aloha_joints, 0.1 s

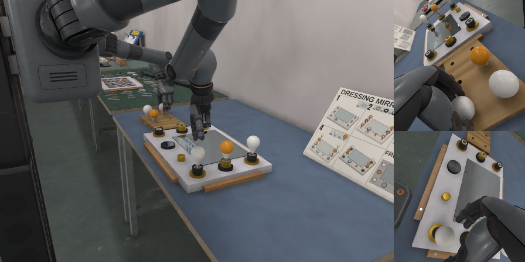R joints 104 64 -124 137 66 -40 29, 402 -110 164, -8 -41 -91, 35 84 -41, 67, tips 16 5 124, 27 88 125, 6 88 125, -13 40 67. L joints 40 61 -39 41 108 -84 -107, 517 534 68, -1 8 -100, -12 99 8, 39, tips 17 -16 124, 26 -73 125, 6 -72 125, -13 -40 66. Torso joints 739. Base. Camera 19 -869 507, 41 84 -36, 90 -44 1
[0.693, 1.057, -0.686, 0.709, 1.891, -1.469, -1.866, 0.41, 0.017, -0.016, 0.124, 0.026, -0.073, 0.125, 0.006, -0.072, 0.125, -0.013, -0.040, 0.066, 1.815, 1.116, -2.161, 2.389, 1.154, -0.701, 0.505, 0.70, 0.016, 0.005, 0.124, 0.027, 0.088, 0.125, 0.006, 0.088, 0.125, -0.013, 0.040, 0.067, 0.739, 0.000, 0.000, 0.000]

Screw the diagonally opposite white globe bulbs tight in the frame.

[0.699, 1.054, -0.686, 0.698, 1.889, -1.474, -1.870, 0.25, 0.018, -0.028, 0.122, 0.026, -0.068, 0.123, 0.006, -0.067, 0.123, -0.013, -0.040, 0.064, 1.814, 1.119, -2.160, 2.388, 1.156, -0.696, 0.500, 0.70, 0.016, 0.005, 0.124, 0.028, 0.089, 0.125, 0.006, 0.088, 0.125, -0.013, 0.040, 0.067, 0.739, 0.000, 0.000, 0.000]
